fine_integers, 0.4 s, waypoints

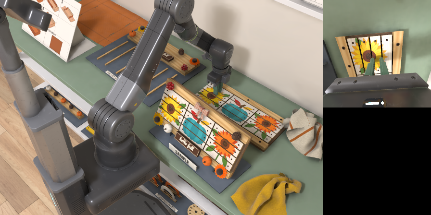R 608 36 49, 0 -1 -100, 99 14 0, 14. Base. Camera -300 -776 1229, 40 55 -73, 79 -61 -2
60798,3551,4918,20557,23687,-54,1387,0,0,0

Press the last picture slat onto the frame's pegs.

60778,3561,4511,20546,23678,-87,1387,0,0,0
